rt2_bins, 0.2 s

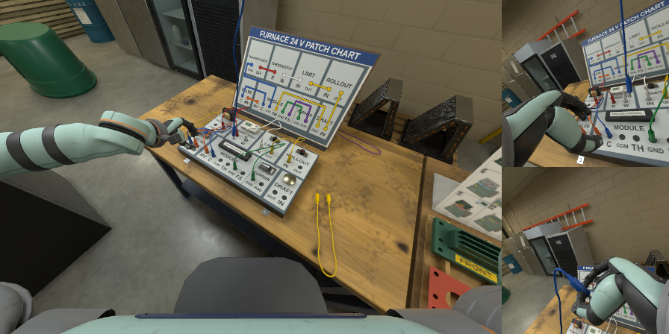R 506 -57 589, 43 77 -47, 87 -50 0, 3, tips 15 27 90, 16 47 92, 6 37 53. L 481 176 207, 17 -36 -92, -98 -6 -16, 36, tips 13 -15 104, 20 -64 105, 6 -64 105. Base. Head 0 49. Camera 119 2 572, 58 0 -81, 0 -100 0

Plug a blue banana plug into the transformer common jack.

0 128 128 128 128 128 128 255 128 128 128 128 128 128 128 128 128 128 128 128 128 128 128 141 128 128 128 128 128 128 128 128 128 128 128 128 128 128
